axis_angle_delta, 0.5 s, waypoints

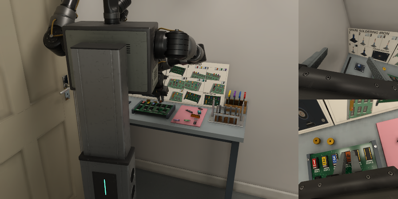R 565 -124 69, 49 -6 -87, -16 -99 -2, 14. L 553 141 498, 74 31 -60, 5 -91 -41, 110. Base. Camera -1029 -364 749, 90 18 -39, 19 -98 -1

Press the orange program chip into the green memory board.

right position: 0.3 1.4 -1.3; rotation: -0.74 -0.30 -0.60 1.6; gripper: 0.0
left position: -0.1 -0.2 0.1
base: 0.0 0.0 0.0
